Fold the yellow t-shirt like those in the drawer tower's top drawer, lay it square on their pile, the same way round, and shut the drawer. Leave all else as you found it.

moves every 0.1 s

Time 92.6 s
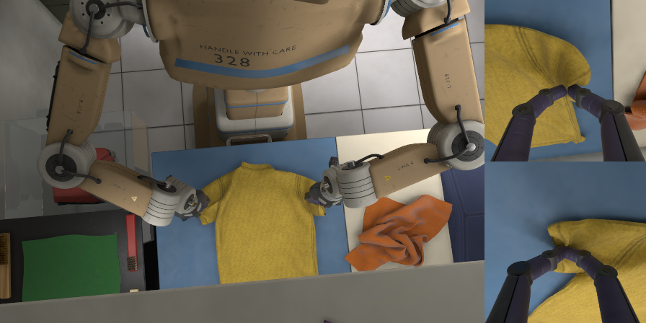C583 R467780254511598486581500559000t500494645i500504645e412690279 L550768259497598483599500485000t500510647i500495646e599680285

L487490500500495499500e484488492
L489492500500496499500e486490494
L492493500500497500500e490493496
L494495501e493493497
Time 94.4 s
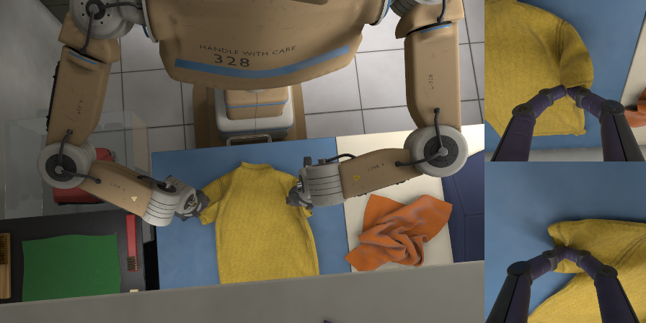C583 R467780254511598486581500559000t500494645i500504645e412690279 L536762258501599483600500505000t500510647i500495646e583674280

L483497500499492500500
L483499500499492501500
L483501500499492502500
L483504500499492502500
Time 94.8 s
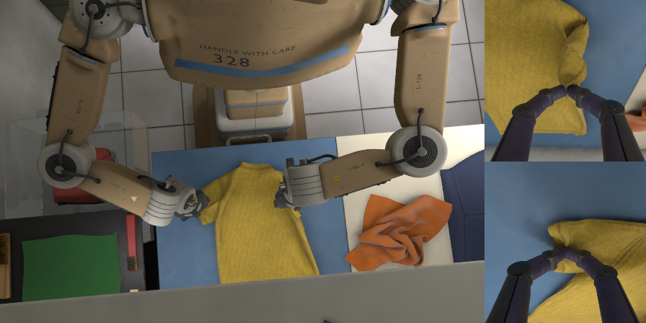C583 R467780254511598486581500559000t500494645i500504645e412690279 L528762257502598482598501517000t500510647i500495646e575674280

L484506501500493502500
L483507501500493502500
L484507500499492502500
L486508500499492502500
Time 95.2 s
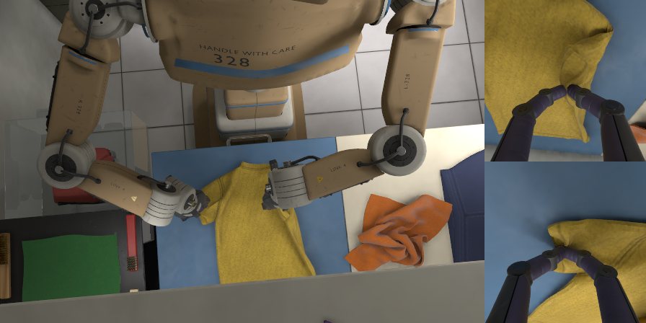C583 R467780254511598486581500559000t500494645i500504645e412690279 L521765257501598483596504528000t500510647i500495646e567677282

L486508500499493502500
L486509501498494502500
L487511501498494502500
L489511501499494502500
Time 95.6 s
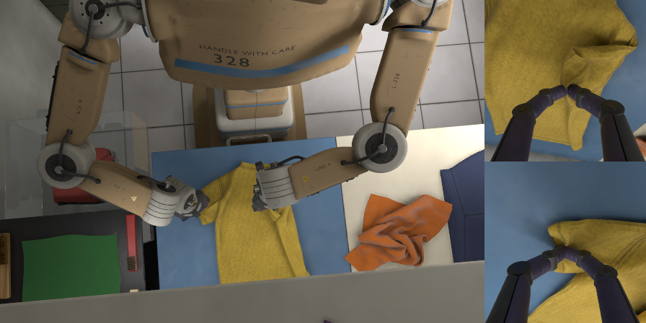C583 R467780254511598486581500559000t500494645i500504645e412690279 L514770256501598481592507538000t500510647i500495646e561681284

L491511501499494502500
L492509501499495501500
L495507501499496501500
L497504501
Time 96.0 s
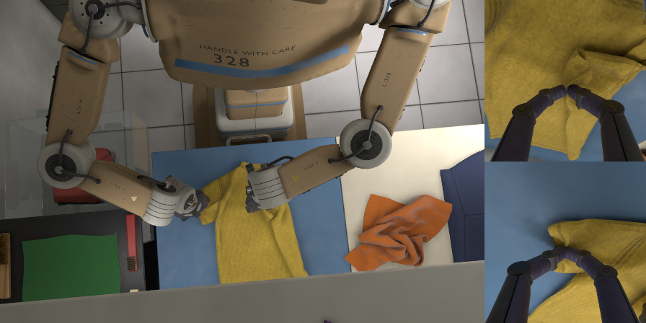C583 R467780254511598486581500559000t500494645i500504645e412690279 L511774256501598480589508545000t500510647i500495646e556684286

L499501501500499501500
hold
hold
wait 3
L502499502
